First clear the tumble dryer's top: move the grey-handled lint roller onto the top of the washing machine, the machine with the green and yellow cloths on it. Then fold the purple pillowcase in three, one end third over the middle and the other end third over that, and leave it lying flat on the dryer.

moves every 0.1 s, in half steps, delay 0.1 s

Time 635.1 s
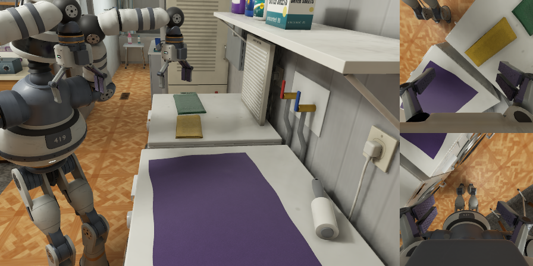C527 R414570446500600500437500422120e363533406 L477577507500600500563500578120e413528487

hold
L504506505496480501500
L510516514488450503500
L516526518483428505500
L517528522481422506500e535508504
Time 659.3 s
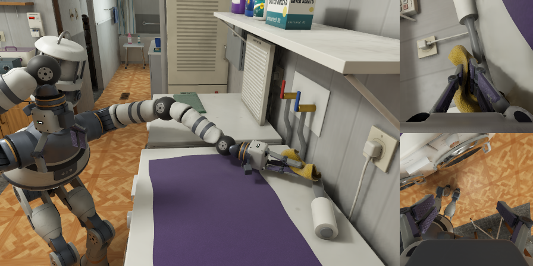C527 R412599409500600500467500405120e358575385 L574617432588504453510596526012e470597497

L509450502559502466500
L508470498564502464500
L509482495568502463500
L509486495568502463500
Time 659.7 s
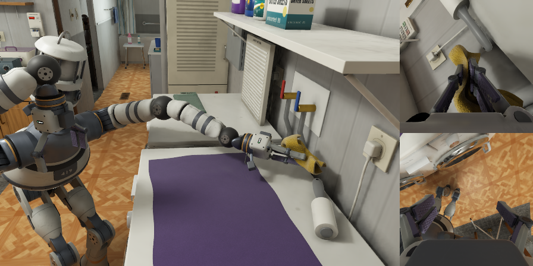C527 R412599409500600500467500405120e358575385 L576608432588503452531573561011e467595493

L511490495568502463500
L511494495568502463500
L513500494568502463500
L511502495563502465500
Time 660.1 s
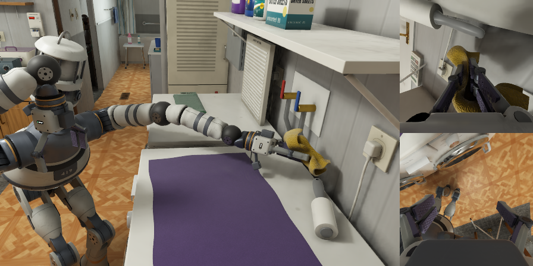C527 R412599409500600500468500405120e358575385 L578606431588503452545527585011e467599489

L507502496541500477500
hold
L500498500503500497500
hold
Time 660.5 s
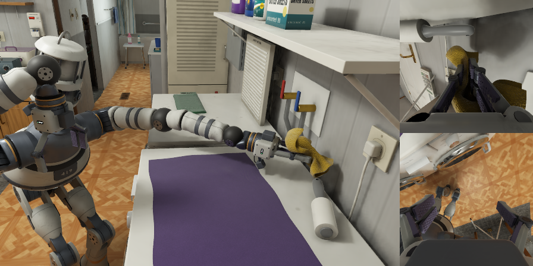C527 R412599409500600500468500405120e358575385 L579607430588503453547500588011e468605488

hold
hold
L500500500
L504504505502500501500
L511512516
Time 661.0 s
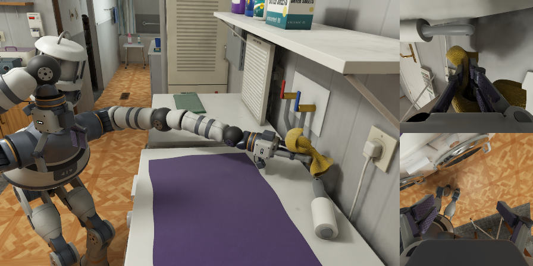C527 R412599409500600500468500405120e358575385 L579607430588503453547500588011e468605488

L514520519
L510526512501500502500
L501526504504500505500
L497526503508500512500
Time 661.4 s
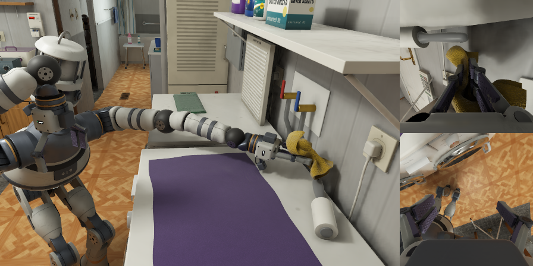C527 R412599409500600500468500405120e358575385 L581611433588505453547500588011e470608490

L491522505510500514500
L487518506508500514500
L483512505507500508500
L483506507504500505500
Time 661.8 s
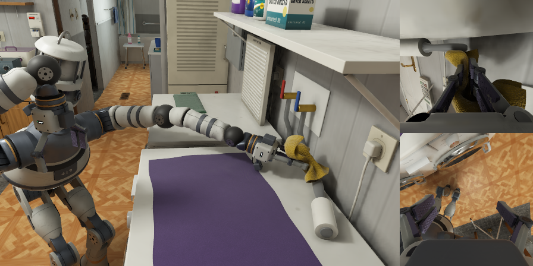C527 R411599409500600500467500405120e358575385 L579615434587515453547500588011e469603492

L488500508
L493500506
hold
hold
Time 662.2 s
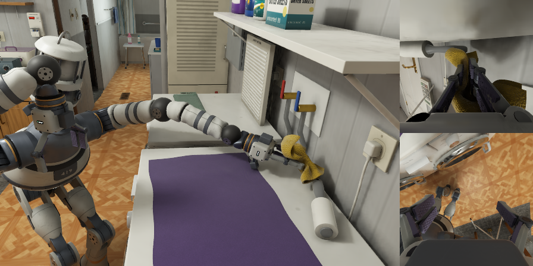C527 R412599409500600500468500405120e358575385 L577615435587517453547500588011e467597492

hold
hold
L494472500479496508500
L487450500454492520500
L485448500432490531500
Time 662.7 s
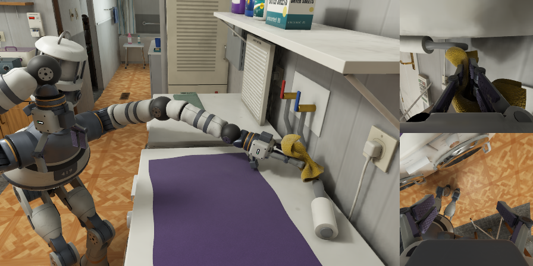C527 R412599409500600500467500405120e358575385 L576612435587515453545510588011e467595492

L490466501420488540490
L496482501415486544500
L496488501412486547500
L496490501412486547500
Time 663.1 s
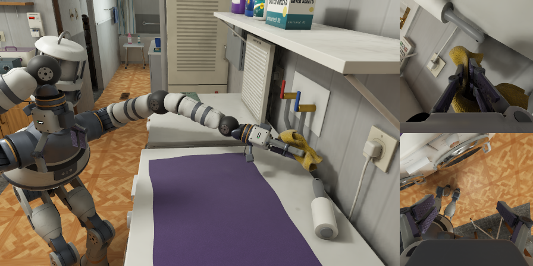C527 R412599409500600500468500405120e358575385 L575606435587514453527566570010e465590494

L497490503412486547500
L500496500412486547500
L502498499410486548500
L503502497412486547500
